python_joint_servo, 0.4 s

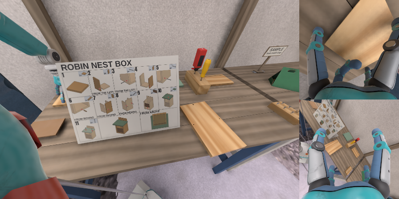R joints 37 66 17 104 -59 92 -110, 398 -326 1435, 27 85 -46, 94 -34 -6, 126, tips 0 -73 123, 72 0 123, 0 72 123, -72 0 123. L joints 34 76 -98 50 138 -38 2, 266 715 865, 1 0 -100, -71 -70 -1, 67, tips 0 98 105, 78 0 121, 0 17 79, -78 0 121. Torso joints 644. Base. Head 35 42. Camera 144 48 1244, 61 43 -67, 57 -82 0
right.servo_j([0.642, 1.145, 0.304, 1.816, -1.022, 1.599, -1.928])
right.gripper.move(0.126)
right.move_thumb(0.000, -0.073, 0.123)
right.move_index(0.072, 0.000, 0.123)
right.move_middle(0.000, 0.072, 0.123)
right.move_ring(-0.072, 0.000, 0.123)
left.servo_j([0.592, 1.332, -1.705, 0.871, 2.412, -0.661, 0.039])
left.gripper.move(0.067)
left.move_thumb(0.000, 0.098, 0.105)
left.move_index(0.078, 0.000, 0.121)
left.move_middle(0.000, 0.017, 0.079)
left.move_ring(-0.078, 0.000, 0.121)
torso.move(0.644)
base.move(0.000, 0.000, 0.000)
head.move(0.612, 0.737)

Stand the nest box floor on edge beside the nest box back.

left.servo_j([0.585, 1.320, -1.699, 0.851, 2.416, -0.665, 0.031])
left.gripper.move(0.068)
left.move_thumb(0.000, 0.098, 0.106)
base.move(0.000, 0.000, 0.001)
head.move(0.610, 0.737)
